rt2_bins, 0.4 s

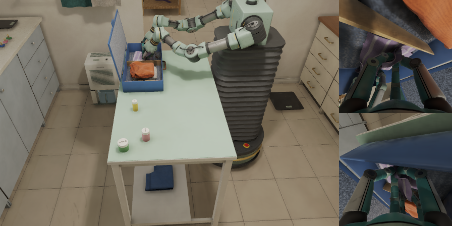R 688 -190 889, 49 14 -86, -67 69 -27, 2, tips 0 -9 145, 10 7 145, -7 1 143. L 687 -95 890, 49 -24 -84, 43 90 -1, 0, tips 0 5 148, 9 -8 149, -6 -3 148. Base. Camera 570 1605 1855, -3 -75 -66, -100 4 -1

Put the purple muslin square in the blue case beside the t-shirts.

0 127 128 128 128 128 128 255 128 125 129 130 130 129 125 130 130 126 128 128 128 128 128 255 128 133 129 133 126 130 123 125 130 128 128 128
